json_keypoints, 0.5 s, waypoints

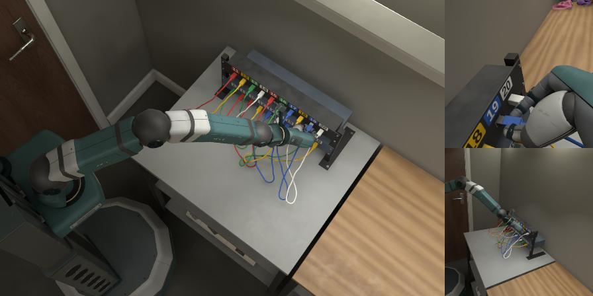R 781 -340 1010, 71 26 -66, 24 -96 -12, 1, tips 14 35 124, 16 58 125, 7 45 63. Base. Camera 129 -672 2480, 25 30 -92, 75 -66 -1
{"arm": {"points": [696.3, -371.4, 1089.2, 778.7, -330.2, 1011.7, 783.8, -350.8, 1009.1], "thumb": [13.8, 35.3, 123.7], "index": [15.8, 58.5, 125.0], "middle": [6.8, 44.7, 63.1]}, "base": [0.0, 0.0, 0.000]}

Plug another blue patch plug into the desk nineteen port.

{"arm": {"points": [702.6, -365.2, 1089.1, 785.1, -324.4, 1011.5, 790.0, -343.6, 1009.1], "thumb": [17.3, 51.3, 118.1], "index": [18.7, 41.8, 118.8], "middle": [6.8, 44.8, 63.1]}}
